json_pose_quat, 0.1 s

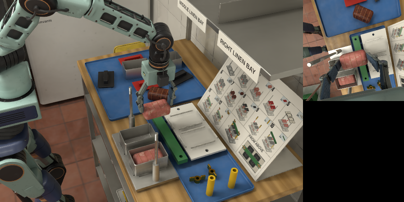R 478 -228 157, 0 11 -99, 100 -1 0, 96. Base. Camera 102 -1122 970, 29 72 -64, 93 -37 0
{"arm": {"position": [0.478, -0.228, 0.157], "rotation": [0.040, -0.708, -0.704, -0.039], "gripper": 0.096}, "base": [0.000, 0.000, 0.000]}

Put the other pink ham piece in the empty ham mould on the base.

{"arm": {"position": [0.433, -0.251, 0.144], "rotation": [0.038, -0.708, -0.704, -0.037], "gripper": 0.095}}
